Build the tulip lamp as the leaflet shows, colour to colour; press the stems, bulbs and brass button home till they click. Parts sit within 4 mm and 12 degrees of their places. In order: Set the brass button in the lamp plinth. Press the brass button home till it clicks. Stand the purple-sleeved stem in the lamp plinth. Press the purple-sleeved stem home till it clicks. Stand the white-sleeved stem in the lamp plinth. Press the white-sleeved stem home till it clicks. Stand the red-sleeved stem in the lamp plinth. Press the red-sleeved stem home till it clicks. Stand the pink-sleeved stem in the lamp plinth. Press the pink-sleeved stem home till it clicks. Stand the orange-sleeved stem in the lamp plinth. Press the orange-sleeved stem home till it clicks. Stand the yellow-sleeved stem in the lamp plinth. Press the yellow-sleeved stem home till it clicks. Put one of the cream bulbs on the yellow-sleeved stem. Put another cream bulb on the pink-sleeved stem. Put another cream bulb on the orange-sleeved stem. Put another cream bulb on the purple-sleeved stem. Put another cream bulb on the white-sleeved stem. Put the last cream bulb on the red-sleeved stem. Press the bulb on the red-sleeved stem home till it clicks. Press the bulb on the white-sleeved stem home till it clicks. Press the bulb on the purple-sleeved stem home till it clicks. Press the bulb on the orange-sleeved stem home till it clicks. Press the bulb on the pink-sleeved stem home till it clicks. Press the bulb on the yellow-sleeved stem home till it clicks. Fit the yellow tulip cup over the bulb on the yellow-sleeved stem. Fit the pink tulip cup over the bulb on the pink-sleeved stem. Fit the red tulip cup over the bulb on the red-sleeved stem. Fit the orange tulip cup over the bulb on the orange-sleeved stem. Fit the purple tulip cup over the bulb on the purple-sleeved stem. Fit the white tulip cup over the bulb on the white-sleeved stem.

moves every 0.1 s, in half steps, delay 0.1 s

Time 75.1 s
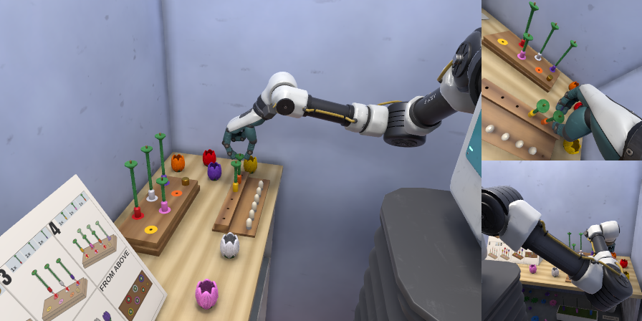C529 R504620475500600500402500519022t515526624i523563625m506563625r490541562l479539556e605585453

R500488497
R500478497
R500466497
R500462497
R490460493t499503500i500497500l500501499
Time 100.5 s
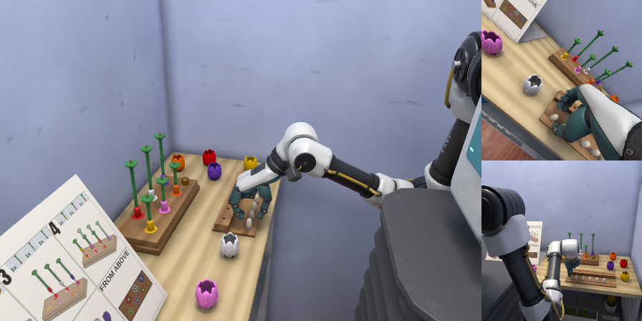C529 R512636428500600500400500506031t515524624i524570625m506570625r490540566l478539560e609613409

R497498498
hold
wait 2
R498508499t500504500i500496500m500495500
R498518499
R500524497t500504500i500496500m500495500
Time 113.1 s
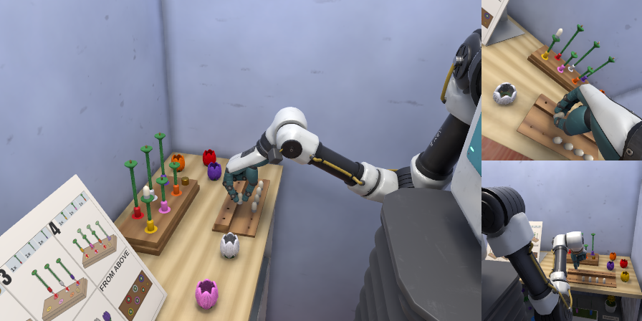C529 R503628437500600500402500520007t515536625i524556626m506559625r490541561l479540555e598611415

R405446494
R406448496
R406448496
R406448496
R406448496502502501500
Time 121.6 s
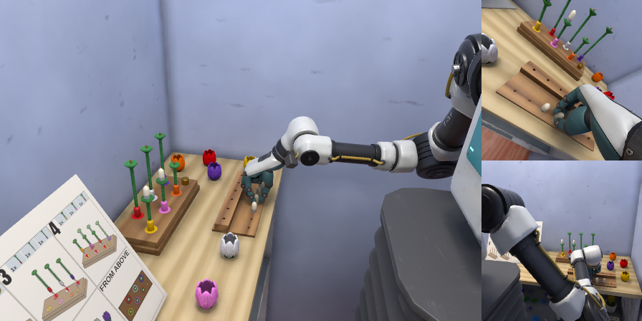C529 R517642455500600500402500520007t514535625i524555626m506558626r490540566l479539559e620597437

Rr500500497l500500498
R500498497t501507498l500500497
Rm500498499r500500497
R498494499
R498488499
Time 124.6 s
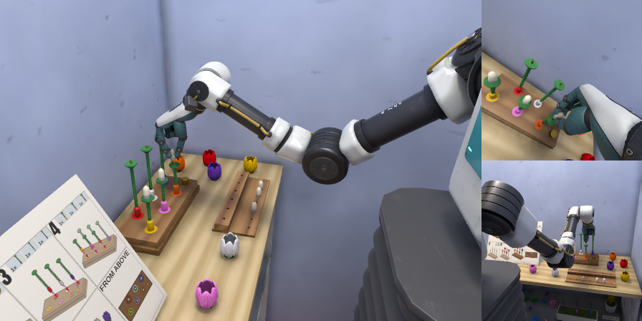C529 R461609455500600500402500521006t515536625i524554626m506559625r490541561l478540555e552590419

R505504496
R505506496
R502506497
R501508498
R501508498
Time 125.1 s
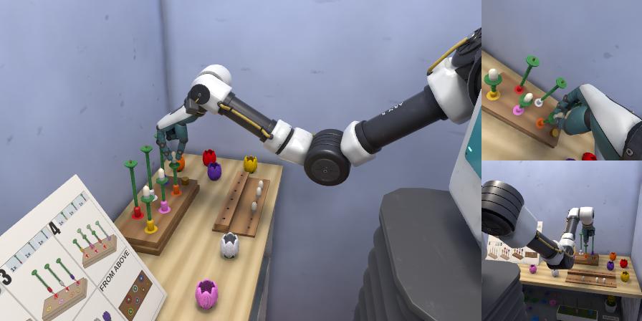C529 R462611455500600500402500521006t515536625i524555626m506559625r490541561l478540555e553591419

R502504497
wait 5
R502496497
hold
hold
R502496497t501503499i500498499m500499499
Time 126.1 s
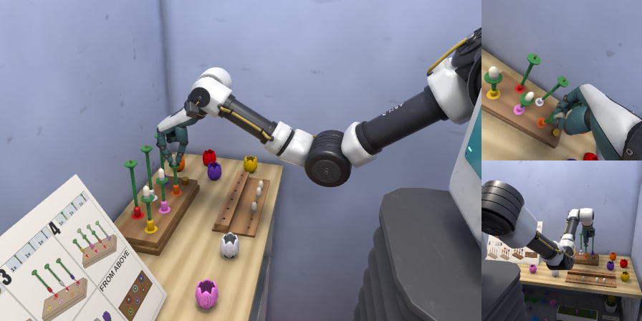C529 R462612455500600500402500521006t515536625i524555626m506559625r490541561l478540555e553592419

R502494497t500499500i500499500m500499500
Rt500498500i500502500m500502500
Rt500496500i500504500m500504500
Rt500490500i500513500m500511500r500500501l500500501
Rt500489499i499515499m500513500r500500502l500499502
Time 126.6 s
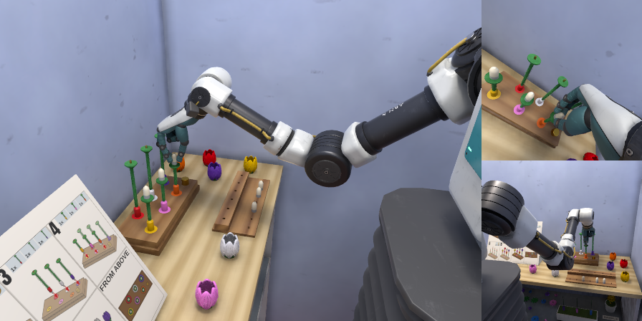C529 R462612455500600500402500521010t515534625i524556626m506561625r490541561l478540555e553592419

Rt500492499i499511499m500506500l501499503
Ri499504500r500500502l501499503
Rr500500502
Ri500499500r500500502
R501492498r500500502l500500501
R502482497t500501500
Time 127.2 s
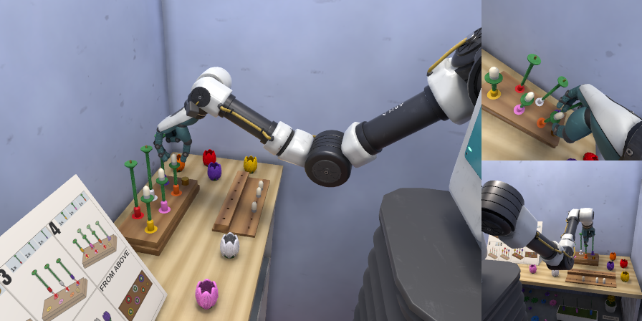C529 R462612455500600500402500521031t515524624i523570626m506570625r490541564l479539559e553592419

R502472497r500499501
R502464497
R507460500500502500500
R513462502499504502500
R534476508499508502500
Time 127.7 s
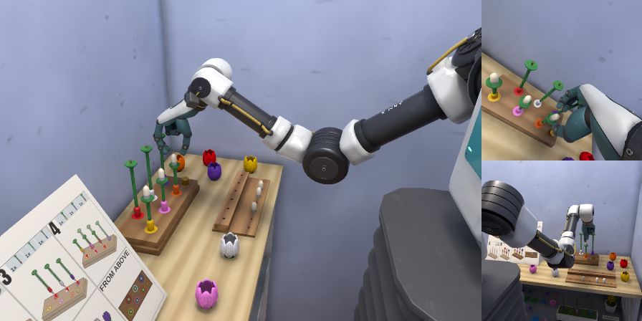C529 R462606455500600500402500522030t515524624i523569625m506570625r490540566l479539559e552590420

R563494516500510503500
R587514524502510501500
R599532528500510500500
R600542526500510500500
R600548526500510500500
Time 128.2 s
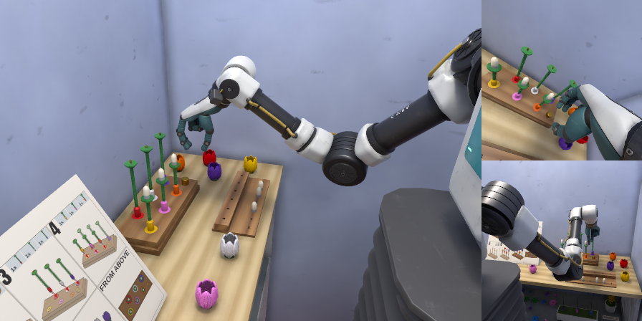C529 R478607460498600500404498530030t515525624i523569625m506570625r490540566l479539559e568596428

R600550526500510497500
R598552525500508497500
R598554525501508498500
R595554526501510498500
R589556524500510497500
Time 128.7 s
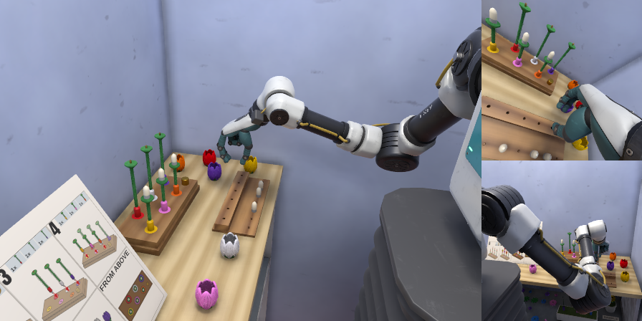C529 R504621468499600501407499537030t515525624i523569625m506570625r490540566l479539559e603594444

R580560519500508497500
R559554514498508499500
R532542506
R510526503499504502500
R501512498
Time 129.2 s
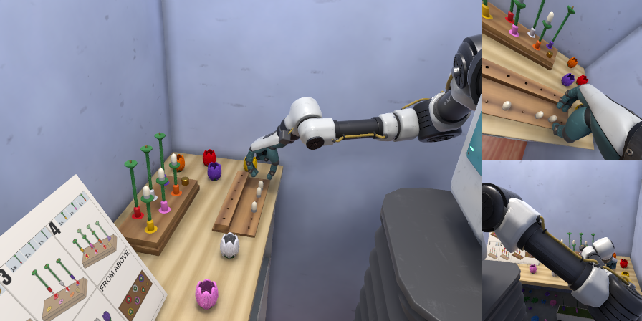C529 R521634473500600500410500544030t515525624i523569625m506570625r490540566l479539559e623582452

hold
hold
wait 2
R498498499
R497498500
hold
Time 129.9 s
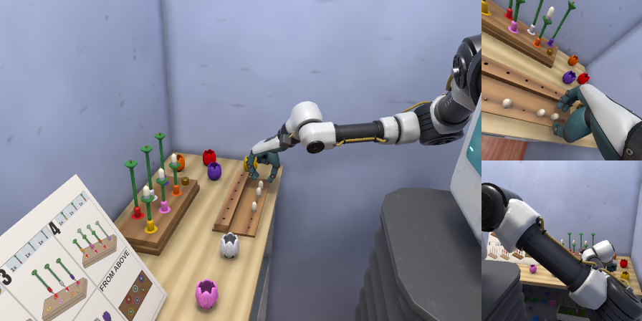C529 R521636473500600500411500545030t515525624i523569625m506570625r490540566l479539559e624583451

hold
hold
R496508499t500504500i500496500m500495500
R494520501501500498500
R496524499t500504500i500496500m500495500
R497522498t500503500i500495500m500495500
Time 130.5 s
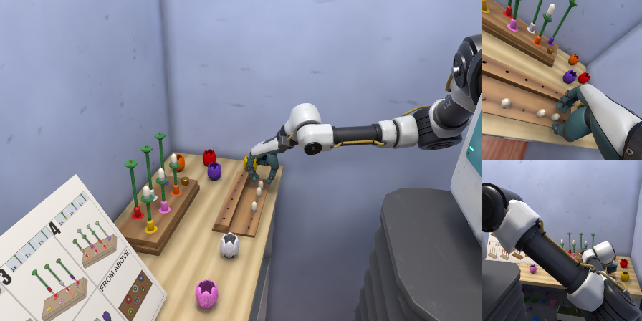C529 R521639473500600500411500545024t515527624i523566625m506566625r490540566l479539559e622586449

R497516498t500503500m500495500
R498508499t500503500i500495500m500495500
R501502498t500503500i500495500m500495500
Rt500504500i500495500m500495500
R500498497i500495500m500495500
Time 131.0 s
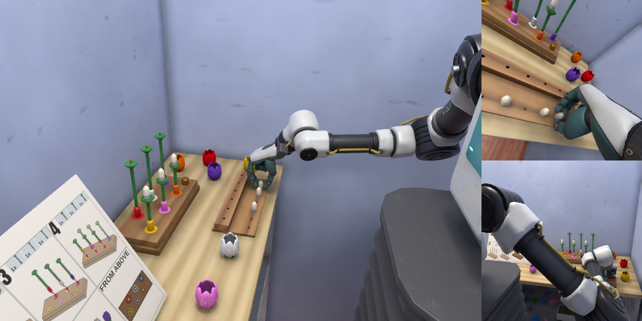C529 R520643473500600500410500545013t515532624i523560625m506559625r490540566l479539559e621590446

Rt500504500i500495500m500497500
Rt500499500i500495500m500500499
Rt500503499i500499499m500498498
Rt501505499i499499499m500496499r500501498l500500498
R500494497m500496499r500500497
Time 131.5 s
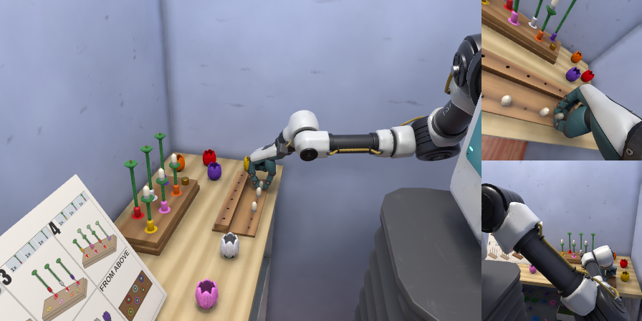C529 R520643473500600500410500545008t515533624i524555626m506557625r490540566l479539559e621590445

R498488499i499498499l501500497
R498480499r500500497
R500474497t499505499l501501498
R495466496500498500500
R487454498
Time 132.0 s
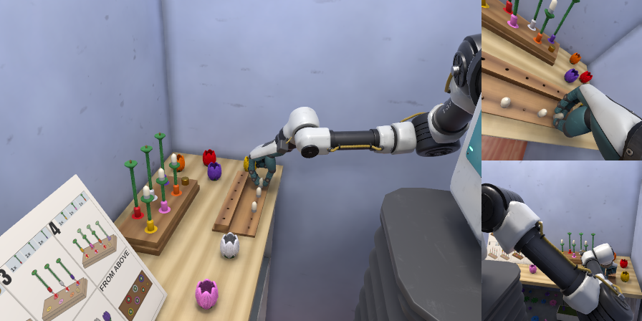C529 R520640473500600500411500545007t516534625i523556625m506556626r490540562l479539556e622588448

R465444497500498500500
R438432494500498500500
R416430493500496500500
R404430492
R400430491500496500500
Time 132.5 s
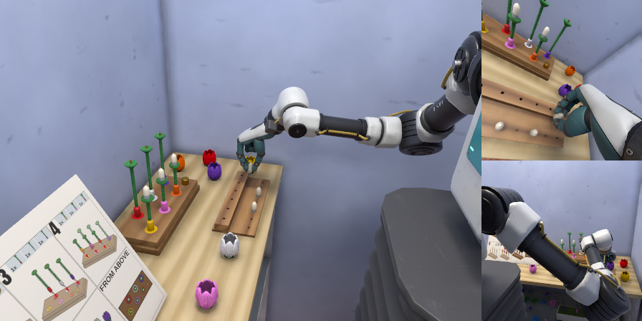C529 R510626473500600500410500543007t515534625i523556625m506556626r490540561l479540555e610590448

R400432491500496500500
R400432491500496500500
R400432491503496500500
R400432491503496500500
R401434489502496501500
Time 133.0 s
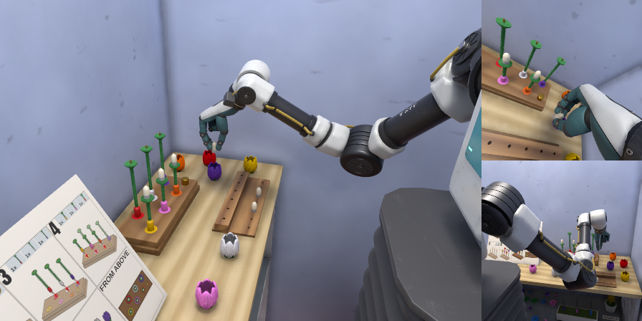C529 R484609471501600500408501539007t515534625i523556625m506556626r490540561l479540555e573595435

R401434489
R401436489502496501500
R408446490502496501500
R420460491502496501500
R445482494
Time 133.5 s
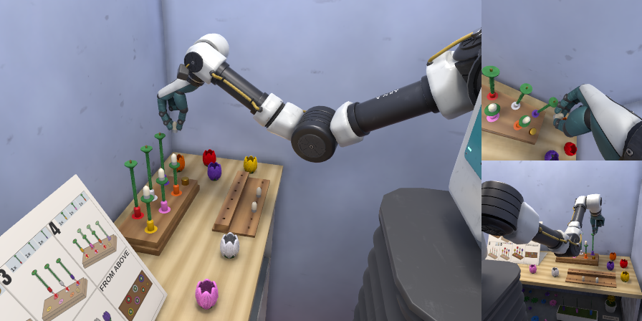C529 R458594468501600500407501536007t515534625i523556625m506556626r490540561l479540555e544578425

R471502496500498503500
R491512498
hold
R502500497500500500500
hold
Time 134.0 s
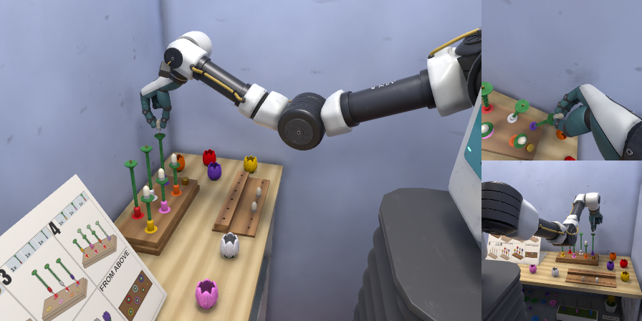C529 R450594468500600500406500534007t515534625i523556625m506556626r490540561l479540555e538572423

hold
hold
hold
R504494498
Rt499505498i500499500m500498499r500501499
hold
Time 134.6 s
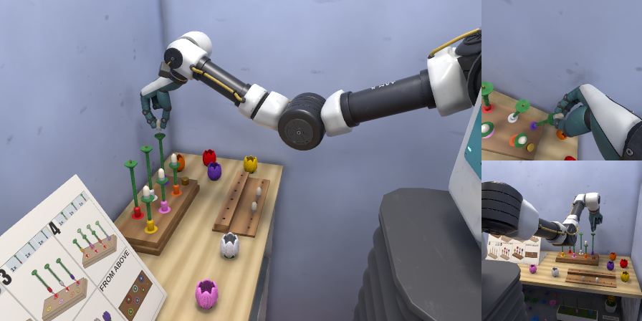C529 R450594468500600500406500534007t515534625i523556625m506556626r490540561l479540555e538572422

hold
R504498498
R503502500
R503506500
R501508498
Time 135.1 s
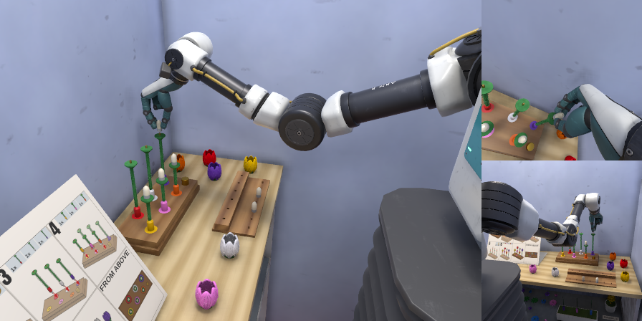C529 R451595468500600500406500534007t515534624i524556626m506556626r490541561l479540555e538572423

R502508497
R502508497
hold
hold
R502496497
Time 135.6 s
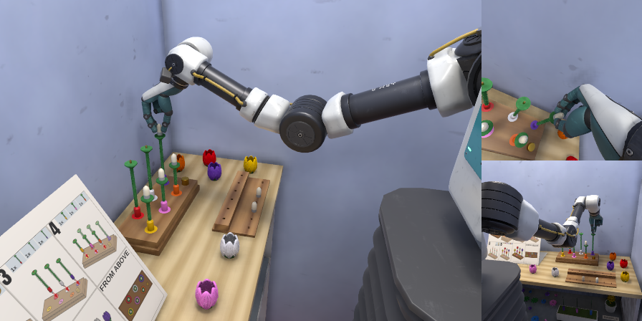C529 R451598468500600500406500534007t515534624i524556626m506557626r490541561l479540555e539573423

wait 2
Rt500502500m500498500
Rt500499500i500499500m500499500
R502494497t500498500i500502500m500502500
Rt500496500i500505500m500505500
Rt500490499i501514499m500513499r500500501l500500501
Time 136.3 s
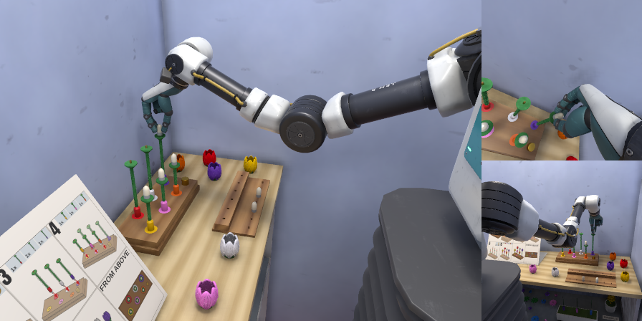C529 R451598468500600500406500534009t515533624i524556626m506557626r490541561l479540555e539573423

Rt500491500i500513500m500512499r500499503l500500502
Rt500495500i500508500m500508499r500499504
Rr500499503l500500502
R502492497r500500502
R502484497r500500502l500500501
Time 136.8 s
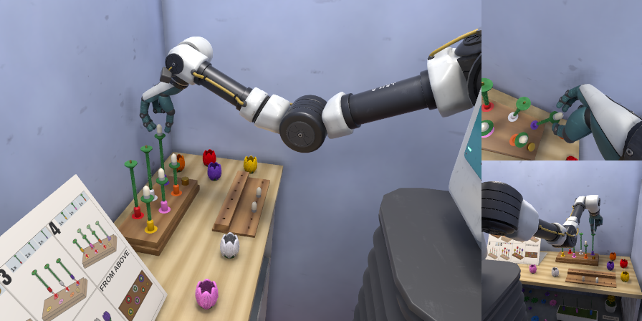C529 R451597468500600500406500534031t515524624i524570626m506570625r491540564l479540557e539573423

R501472498l500499501
R501462498
R507458498m500499500
R518462496500498503500l500500501
R539476494
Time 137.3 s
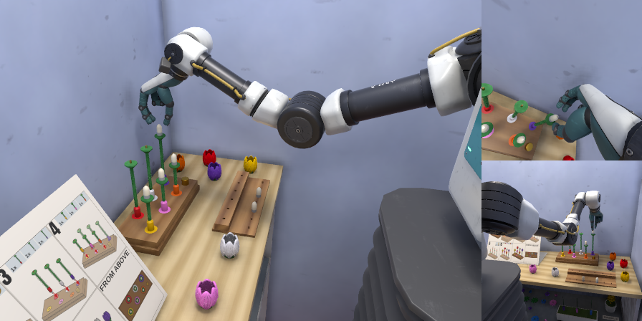C529 R451591468500600500406500534031t515524624i524570626m506570625r491540566l479539559e538571423

R566498494500500503500
R589522494500500503500
R600542492
R603556491
R599562493
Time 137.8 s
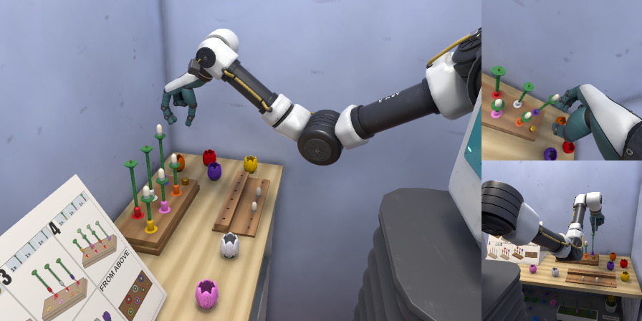C529 R468593467498600501406498534030t515524624i524570626m506569625r491540566l478539560e553586429

R598566492
R596568491500498497500
R596568491
R595568493
R593568492500500497500
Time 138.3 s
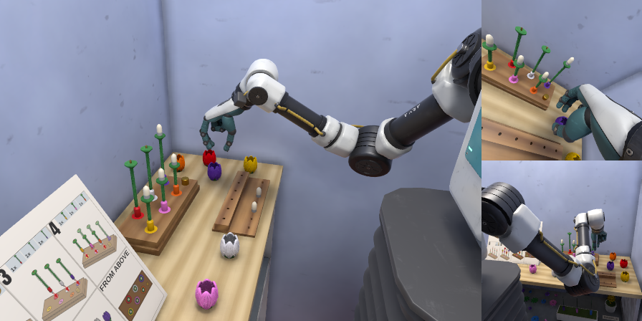C529 R492610466499600501406498533030t515524624i524570626m506569625r491540566l478539560e586596439

R592570490
R584572490500498497500
R578574492
R559564494
R532548496
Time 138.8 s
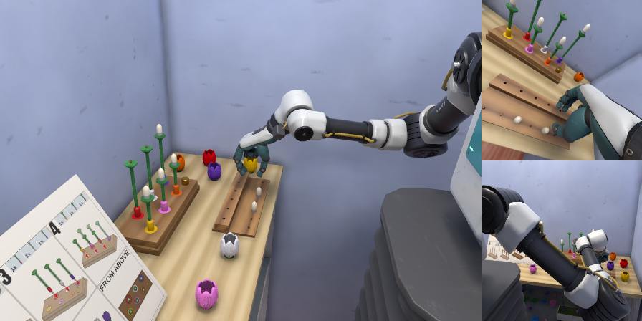C529 R515629465500600501405500532030t515524624i524570626m506569625r491540566l478539560e618588448

R511530498499500502500
R501512498
hold
hold
hold
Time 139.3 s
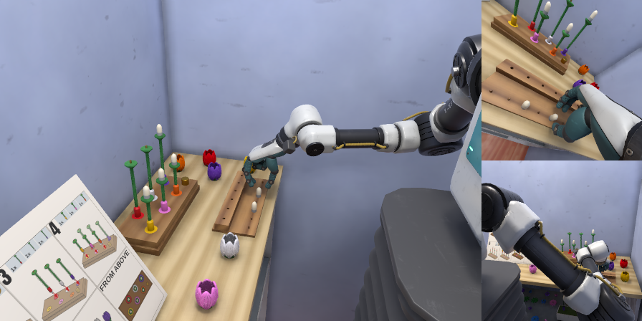C529 R519636464499600500405499532030t515524624i524570626m506569625r491540566l478539560e623588447

hold
R498498499
R497500498
R497500498
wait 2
R498506499t500505500i500494500m500496500
R497516498498500499500
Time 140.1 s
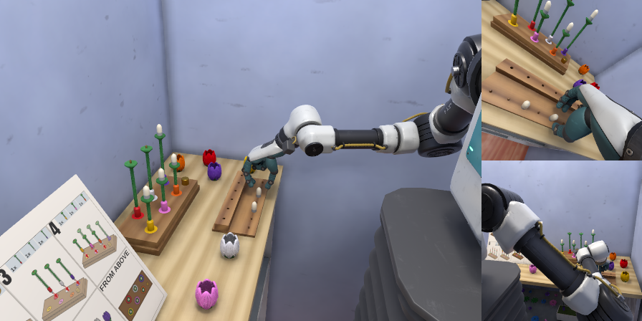C529 R519637464499600500405499532030t515524624i524570626m506569625r491540566l478539560e622588447

R498522496i500494500m500496500
R498522496t500504500i500494500m500496500
R500516497t500504500i500494500m500496500
R500508500i500494500m500496500
R500502500t500504500i500494499m500496500
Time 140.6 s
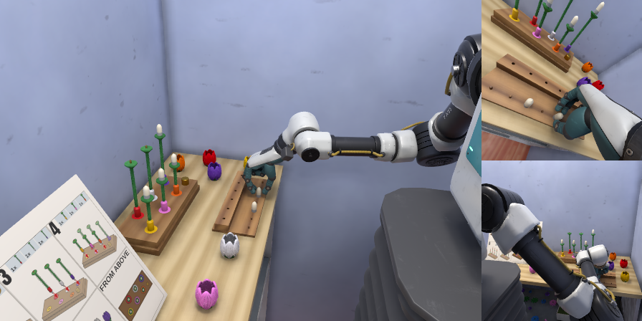C529 R519642464500600499405500532016t515531624i524560626m506563625r491540566l478539560e621593443

Rt500504500i500494499m500496500
Rt500504500i500494500m500495500
R500498497t500499500i499500500m500495500
Rm500498500
Rt501506499i499497499m500499499r500500499l501500499
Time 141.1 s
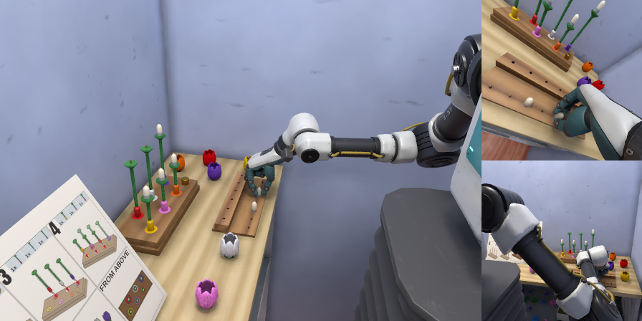C529 R519642464500600500405500532008t515534625i525554626m506557626r491540566l478539560e621593442

Rr500500497l501500497
Rm500499499
Rm500498499r500500497
R498492499t500504499r499501498l500501498
R498484499i499496498r499501498
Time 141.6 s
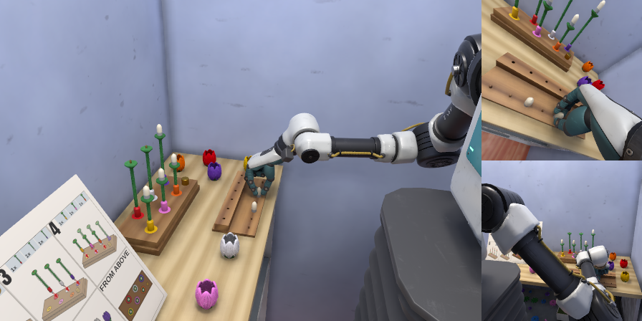C529 R519642464500600500405500532007t515535625i524555626m506558625r491540563l479539557e621593442

R498476499
R498472496
R491462496
R482454494501500498500
R457444491
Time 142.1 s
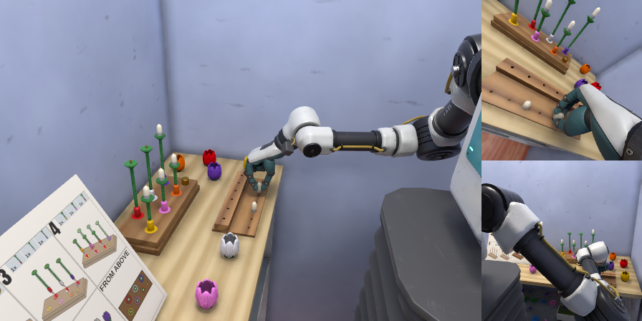C529 R518637464500600500405500532007t515534625i524554625m506558625r490541561l479540555e621590446

R435436484
R417434481500502500500
R410436481
R407438478
R407438478t502505498r500500499
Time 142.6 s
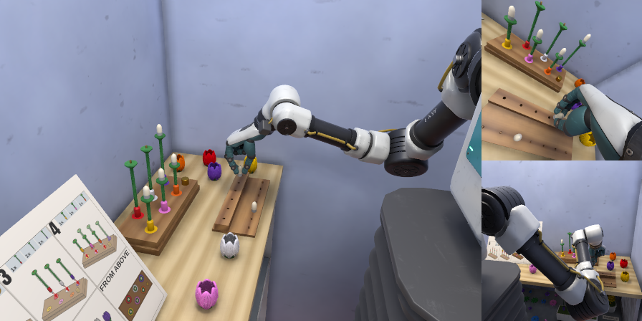C529 R502622461501600500406501533007t515534625i524554625m506558625r490541561l479540555e600599438

R408440477
R408440477
R409440478
R409440478
R408442477
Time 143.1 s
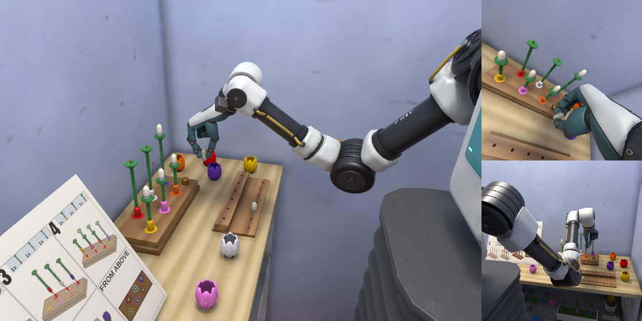C529 R479608456501600500406501533007t515534624i524554625m506557625r490541561l479540555e566598423

R408442477500502503500
R408444477
R412448478
R425462480
R441478482
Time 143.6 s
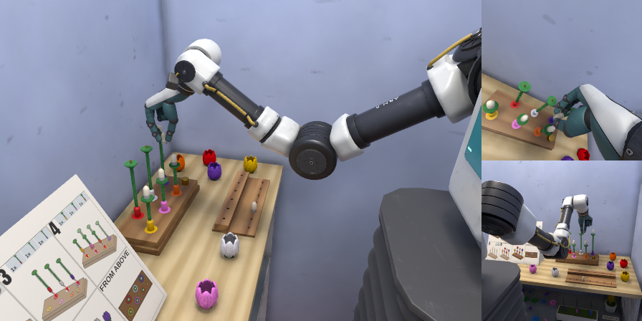C529 R455595450500600499406501534007t515534624i524554625m506557625r490541561l479540555e541582413

R466498490
R486510495
R500510497
hold
hold
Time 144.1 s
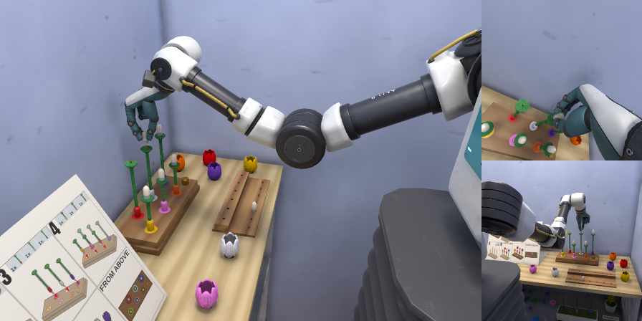C529 R446594448500600500406500534007t515534624i524554625m506557625r490541561l479540555e536576410

hold
hold
hold
R504496498
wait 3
R503498500
R503502500
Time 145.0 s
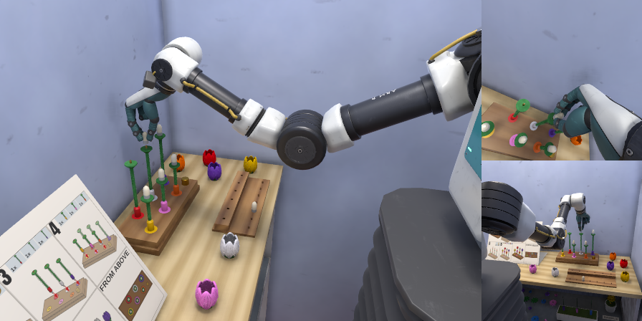C529 R446594448500600500406500534007t515534624i524554625m506557625r490541561l479540555e536577410

R503506500
R501508498
R501508498
R502508497
R502504497
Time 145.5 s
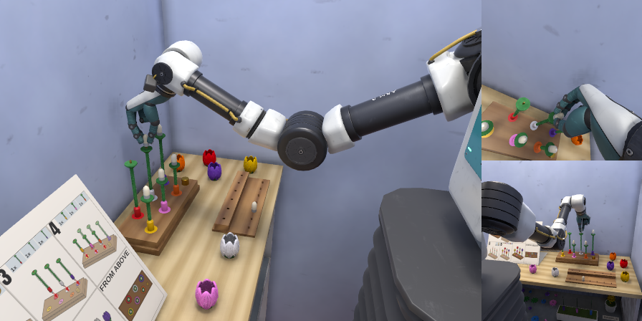C529 R446597449500600500406500534007t515534624i524554625m506557625r490541561l479540555e537577410

hold
hold
hold
Rt500502500i499498500m500499500
Rt500499500i500499500m500499500
R502494497t500498500i500502500m500502500
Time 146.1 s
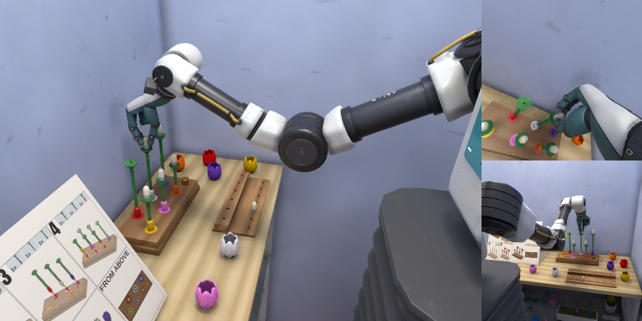C529 R446598449500600500406500534007t515534624i524555626m506557625r490541561l479540555e537578410

Rt500496500i500504500m500505500
Rt500490500i501515500m500511500r500500501l500500501
Rt500491500i500515499m500511500r500500502l500499502
R501496498t500495500i499510499m500507500r500499503l500499503
Rr500499503
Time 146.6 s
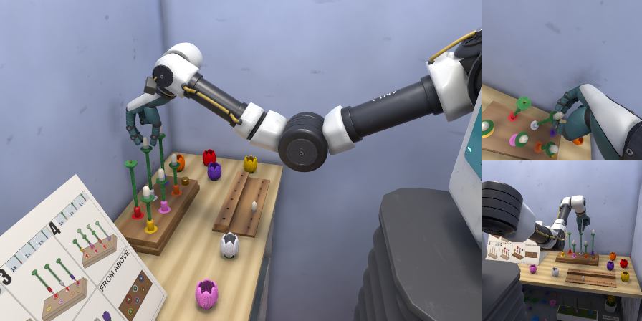C529 R446597449500600500406500534026t515526625i525566626m506567625r490541562l478540556e537578410

Rr500500502l500500502
Rr500500502
R502492497
R502482497r500500501
R502472497
R502462497
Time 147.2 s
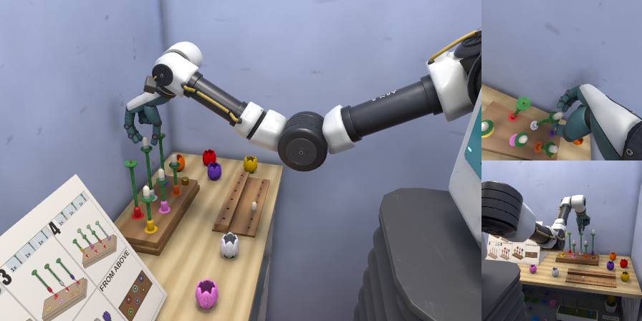C529 R446596449500600500406500534030t515524625i524570625m506569625r490540566l478540559e537577410

R507460498
R515462496
R538476496500500503500
R568498495
R591522495
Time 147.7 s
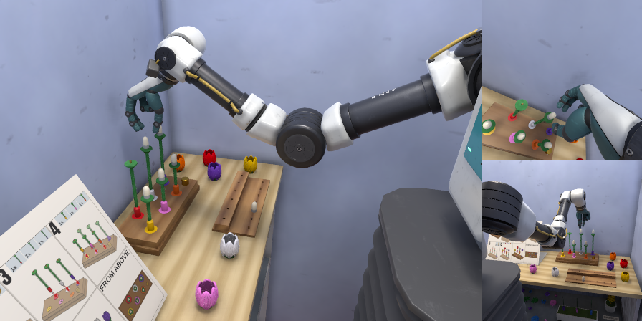C529 R449588448499600500406499534030t515524625i524570625m506569625r490540566l478540559e537577411

R601542495
R602556493
R602564493
R598566492
R596566494
